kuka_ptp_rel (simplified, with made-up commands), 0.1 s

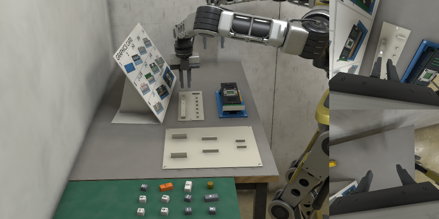R joints 93 32 -97 67 -85 86 -83, 560 -214 121, 0 0 -100, -88 -48 0, 67. L joints 104 23 -123 79 -70 67 -11, 518 138 82, 0 0 -100, -85 -52 0, 16. Torso joints 434. Base. Camera -186 1391 722, 48 -75 -46, -86 -51 -7

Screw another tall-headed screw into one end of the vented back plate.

R: PTP_REL {A1 0.01, A2 0.03, A3 0.00, A4 0.07, A5 -0.01, A6 0.00, A7 0.04}
L: PTP_REL {A1 -1.21, A2 -0.50, A3 -0.59, A4 -1.00, A5 -0.48, A6 -1.42, A7 3.73}
